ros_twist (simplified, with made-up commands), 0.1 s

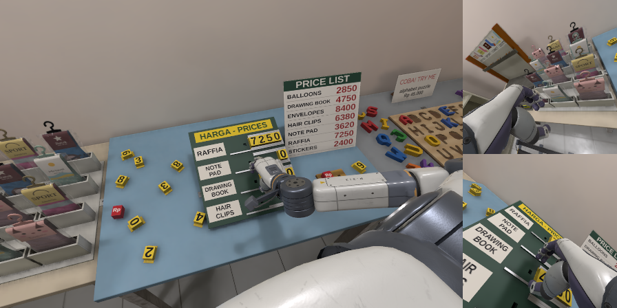R 427 -324 94, 32 -9 -94, 92 -20 33, 44, tips 15 17 124, 24 77 125, 6 77 125, -10 40 62, -22 40 56. L 469 390 265, 0 1 -100, -97 -25 0, 37, tips 15 -20 124, 24 -73 125, 6 -73 125, -10 -41 66, -21 -39 59. Base. Head -31 49. Camera 116 -40 696, 56 -33 -76, -51 -86 0

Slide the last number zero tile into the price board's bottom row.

right_twist: {linear: {x: 0.057, y: 0.235, z: 0.005}, angular: {x: -0.29, y: 0.27, z: 0.98}}
right_gripper: {position: 0.045}
right_thumb: {thumb_x: 0.000, thumb_y: 0.000, thumb_z: 0.000}
right_index: {index_x: 0.000, index_y: 0.000, index_z: 0.000}
right_middle: {middle_x: 0.000, middle_y: 0.000, middle_z: 0.000}
right_ring: {ring_x: 0.000, ring_y: 0.000, ring_z: 0.000}
right_little: {little_x: -0.002, little_y: 0.000, little_z: 0.012}
left_twist: {linear: {x: 0.000, y: 0.000, z: 0.000}, angular: {x: 0.00, y: 0.00, z: 0.00}}
left_gripper: {position: 0.037}
left_thumb: {thumb_x: 0.000, thumb_y: 0.000, thumb_z: 0.000}
left_index: {index_x: 0.000, index_y: 0.000, index_z: 0.000}
left_middle: {middle_x: 0.000, middle_y: 0.000, middle_z: 0.000}
left_ring: {ring_x: 0.000, ring_y: 0.000, ring_z: 0.000}
left_little: {little_x: 0.000, little_y: 0.000, little_z: 0.000}
cmd_vel: {linear: {x: 0.000, y: 0.000}, angular: {z: 0.00}}
head: {pan: 0.00, tilt: 0.00}
